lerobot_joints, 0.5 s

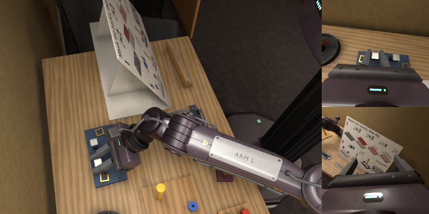R joints -27 64 54 140 -57 -2 -110, 467 -261 1170, 80 44 -41, 58 -73 36, 110. L joints 57 40 -70 78 -26 -48 -81, 720 246 892, 75 17 -64, 22 -98 0, 25. Torso joints 738. Base. Camera 626 519 1607, -10 -52 -85, -99 9 7
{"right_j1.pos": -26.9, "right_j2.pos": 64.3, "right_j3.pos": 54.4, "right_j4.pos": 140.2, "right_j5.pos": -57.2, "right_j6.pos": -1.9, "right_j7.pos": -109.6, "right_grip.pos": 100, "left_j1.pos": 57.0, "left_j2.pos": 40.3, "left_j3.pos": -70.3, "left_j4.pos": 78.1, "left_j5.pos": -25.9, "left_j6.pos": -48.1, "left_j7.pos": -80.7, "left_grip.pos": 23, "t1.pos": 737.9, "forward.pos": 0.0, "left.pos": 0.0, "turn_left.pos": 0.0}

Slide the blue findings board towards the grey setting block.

{"right_j1.pos": -27.0, "right_j2.pos": 64.3, "right_j3.pos": 54.3, "right_j4.pos": 140.1, "right_j5.pos": -57.2, "right_j6.pos": -2.0, "right_j7.pos": -109.6, "right_grip.pos": 100, "left_j1.pos": 51.4, "left_j2.pos": 49.3, "left_j3.pos": -70.1, "left_j4.pos": 96.9, "left_j5.pos": -26.8, "left_j6.pos": -56.5, "left_j7.pos": -74.7, "left_grip.pos": 17, "t1.pos": 738.0, "forward.pos": 0.0, "left.pos": 0.1, "turn_left.pos": 0.0}
